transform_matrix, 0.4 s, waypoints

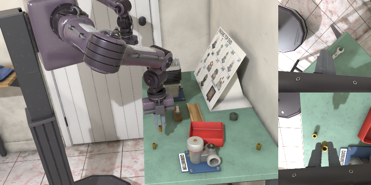R 291 -363 104, 0 0 -100, 96 -28 0, 12. L 426 250 151, 0 0 -100, 97 25 0, 0. Base. Camera -99 -1223 755, 31 83 -47, 91 -41 -11
right matrix: 0.278 0.961 -0.003 0.291 0.961 -0.278 0.000 -0.363 -0.001 -0.002 -1.000 0.104; gripper: 0.012
left matrix: -0.253 0.968 -0.002 0.426 0.968 0.253 0.002 0.250 0.002 -0.001 -1.000 0.151; gripper: 0.000
base: 0.000 0.000 0.000

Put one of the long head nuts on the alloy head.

right matrix: -0.407 0.913 -0.004 0.334 0.913 0.407 -0.002 -0.313 0.000 -0.004 -1.000 0.133; gripper: 0.000
left matrix: -0.253 0.968 -0.001 0.425 0.968 0.253 0.002 0.251 0.002 -0.001 -1.000 0.151
